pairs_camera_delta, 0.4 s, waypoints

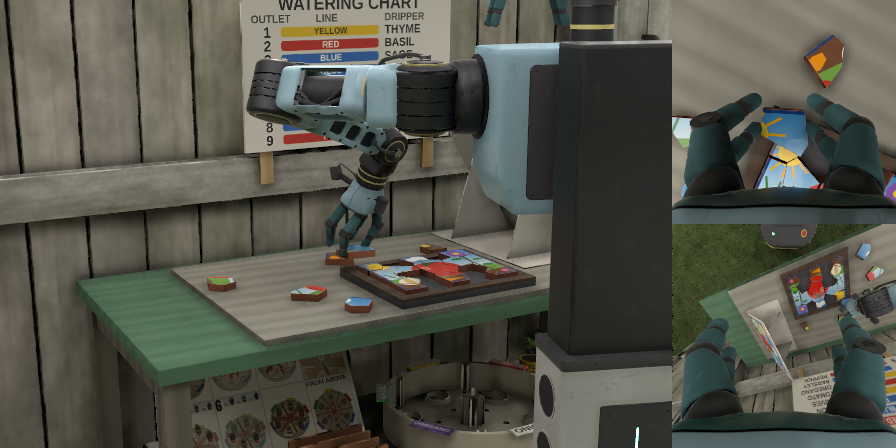R 346 -372 1732, 1 97 23, -99 4 -13, 112, tips 19 -66 131, 19 66 131, -19 66 131, -19 -66 131. L 24 35 1866, -30 84 45, 63 -18 75, 46, tips 19 31 131, 19 -31 131, -19 -34 131, -19 33 131. Base. Camera 545, -1 -97 -23

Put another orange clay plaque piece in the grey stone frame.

R: position x=+0 y=+0 z=+0 rotation rx=+0.1 ry=+0.0 rz=+0.1 | L: position x=+80 y=+3 z=+11 rotation rx=+0.1 ry=+19.3 rz=+4.0 grip=+1 thumb thumb_x=+0 thumb_y=+0 thumb_z=+0 index index_x=+0 index_y=+0 index_z=+0 middle middle_x=+0 middle_y=+11 middle_z=-1 ring ring_x=+0 ring_y=-11 ring_z=-2 | base forward=+0 left=+0 turn_left=+0.0
